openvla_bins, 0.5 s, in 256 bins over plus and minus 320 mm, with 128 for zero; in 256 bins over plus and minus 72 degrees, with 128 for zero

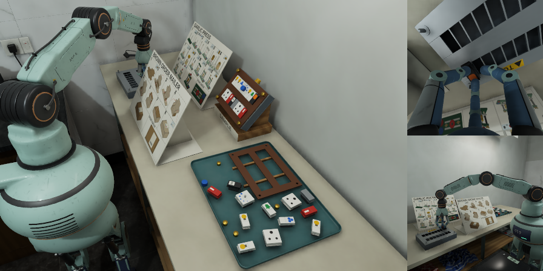R -283 -295 1486, 0 77 64, 55 -53 64, 21, tips 0 -18 146, 17 10 147, -15 9 145. Base. Camera 792, 0 -77 -64

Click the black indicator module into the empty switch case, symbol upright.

128 132 131 128 128 128 51 128 127 129 128 128 128 127 128 129 128 128 128
